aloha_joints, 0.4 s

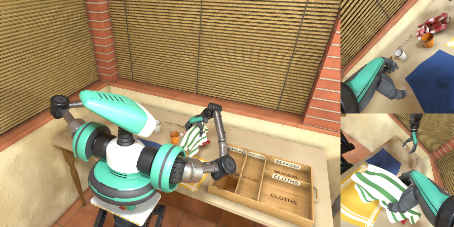R joints 61 38 -34 91 92 -97 -47, 495 -148 1051, 0 1 -100, 1 100 1, 64, tips 17 5 124, 21 85 125, 4 84 125, -13 84 121, -28 82 109. L joints -31 112 27 118 74 -41 44, 494 285 995, 1 -1 -100, -99 16 -1, 69, tips 15 -5 124, 21 -89 125, 4 -89 125, -13 -90 122, -28 -92 108. Torso joints 283. Base. Camera -592 -510 1915, 76 36 -54, 43 -90 -1
[-0.543, 1.948, 0.470, 2.067, 1.300, -0.721, 0.768, 0.72, 0.015, -0.005, 0.124, 0.021, -0.089, 0.125, 0.004, -0.089, 0.125, -0.013, -0.090, 0.122, -0.028, -0.092, 0.108, 1.068, 0.662, -0.591, 1.594, 1.598, -1.692, -0.825, 0.67, 0.017, 0.005, 0.124, 0.021, 0.085, 0.125, 0.004, 0.084, 0.125, -0.013, 0.084, 0.121, -0.028, 0.082, 0.109, 0.283, 0.000, 0.000, 0.000]

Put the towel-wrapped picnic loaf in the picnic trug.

[-0.543, 1.948, 0.470, 2.067, 1.299, -0.721, 0.769, 0.72, 0.015, -0.005, 0.124, 0.021, -0.089, 0.125, 0.004, -0.090, 0.125, -0.013, -0.090, 0.122, -0.028, -0.092, 0.108, 1.068, 0.663, -0.590, 1.595, 1.599, -1.692, -0.825, 0.51, 0.016, 0.027, 0.122, 0.020, 0.074, 0.124, 0.004, 0.078, 0.124, -0.013, 0.081, 0.121, -0.028, 0.081, 0.109, 0.283, -0.002, -0.020, 0.000]
